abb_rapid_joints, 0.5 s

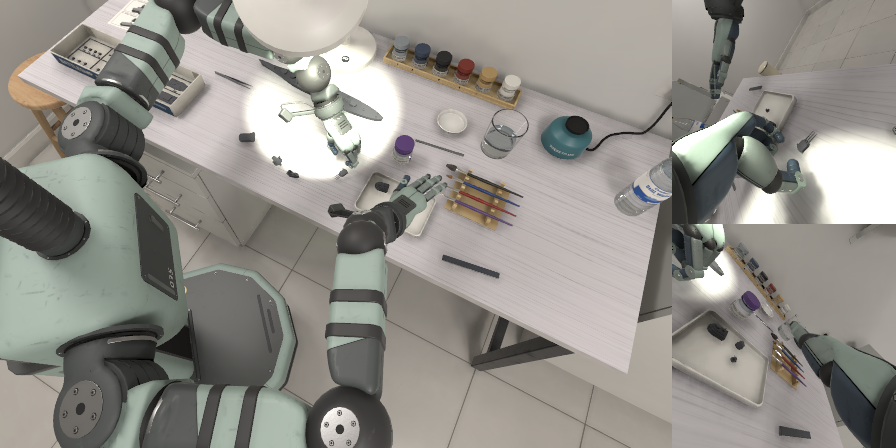R joints 106 27 78 104 45 28 -50, 571 -2 831, 28 9 -96, 82 49 29, 24, tips 46 87 63, 22 118 84, 3 129 85, -15 122 82. L joints 108 57 72 104 46 -18 -99, 495 188 783, 1 -2 -100, -43 90 -2, 18, tips 14 -18 91, 14 -60 92, 5 -37 62, -8 -34 56. Torso joints 552. Camera 338 -286 1502, 12 40 -91, 96 -29 0
T_ROB_R: MoveAbsJ [106.1,26.8,77.6,104.1,45.2,28.3,-50.4], vmax, fine, tool0;
T_ROB_R: g_MoveTo 24.0;
T_ROB_R: Set_thumb [46.3,86.8,63.0];
T_ROB_R: Set_index [21.9,118.2,84.4];
T_ROB_R: Set_middle [3.1,128.7,85.3];
T_ROB_R: Set_ring [-14.7,121.8,81.7];
T_ROB_L: MoveAbsJ [107.9,57.3,71.5,104.4,46.1,-17.9,-99.4], vmax, fine, tool0;
T_ROB_L: g_MoveTo 17.5;
T_ROB_L: Set_thumb [13.7,-18.1,90.7];
T_ROB_L: Set_index [13.9,-59.8,91.6];
T_ROB_L: Set_middle [5.2,-36.6,61.9];
T_ROB_L: Set_ring [-8.3,-34.1,55.7];
Set_torso [551.9];

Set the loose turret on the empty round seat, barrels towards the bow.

T_ROB_R: Set_thumb [46.5,87.4,62.5];
T_ROB_R: Set_index [22.0,120.4,81.3];
T_ROB_R: Set_middle [3.2,128.4,86.2];
T_ROB_R: Set_ring [-14.6,121.4,82.0];
T_ROB_L: MoveAbsJ [106.8,55.2,71.7,102.8,44.3,-17.5,-98.9], vmax, fine, tool0;
T_ROB_L: g_MoveTo 15.3;
T_ROB_L: Set_thumb [13.7,-19.5,91.1];
T_ROB_L: Set_index [13.8,-59.1,91.6];
T_ROB_L: Set_middle [5.2,-36.6,61.8];
T_ROB_L: Set_ring [-8.3,-34.2,55.7];
